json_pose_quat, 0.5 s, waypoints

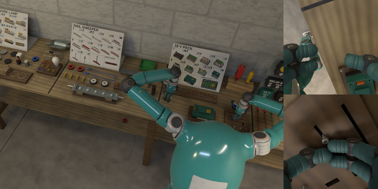R 414 -200 17, 0 1 -100, 82 -57 0, 0, tips 0 -7 129, 12 5 130, -12 4 130. L 343 282 173, 0 0 -100, 93 -37 0, 33, tips 0 26 129, 12 -24 131, -12 -24 131. Base. Camera -786 299 1485, 64 10 -76, 22 -97 6
{"right": {"position": [0.414, -0.200, 0.017], "rotation": [0.002, -0.885, -0.465, -0.002], "gripper": 0.000, "thumb": [0.000, -0.007, 0.129], "index": [0.012, 0.005, 0.130], "middle": [-0.012, 0.004, 0.130]}, "left": {"position": [0.343, 0.282, 0.173], "rotation": [0.001, 0.827, 0.563, 0.000], "gripper": 0.033, "thumb": [0.000, 0.026, 0.129], "index": [0.012, -0.024, 0.131], "middle": [-0.012, -0.024, 0.131]}, "base": [0.000, 0.000, 0.000]}

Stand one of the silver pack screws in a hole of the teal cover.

{"right": {"position": [0.414, -0.194, 0.021], "thumb": [0.000, -0.006, 0.129], "middle": [-0.012, 0.005, 0.130]}, "left": {"gripper": 0.034}}
